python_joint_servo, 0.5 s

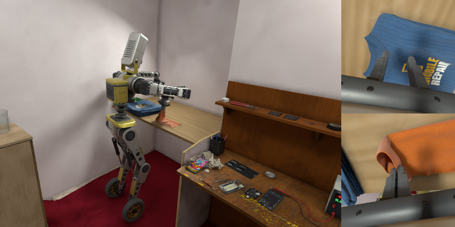R joints 82 29 -96 113 82 -75 77, 359 -34 914, -2 15 -99, 12 -98 -16, 2. L joints 89 49 -87 98 90 -89 -35, 474 216 999, 4 -6 -100, -99 -11 -3, 36. Torso joints 442. Base. Camera -729 -1417 1492, 62 72 -32, 77 -63 6
right.servo_j([1.431, 0.504, -1.678, 1.965, 1.425, -1.305, 1.345])
right.gripper.move(0.002)
left.servo_j([1.553, 0.850, -1.511, 1.703, 1.579, -1.546, -0.607])
left.gripper.move(0.036)
torso.move(0.442)
base.move(0.000, 0.000, 0.000)

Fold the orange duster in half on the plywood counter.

right.servo_j([1.427, 0.716, -1.625, 2.041, 1.494, -1.263, 1.191])
right.gripper.move(0.000)
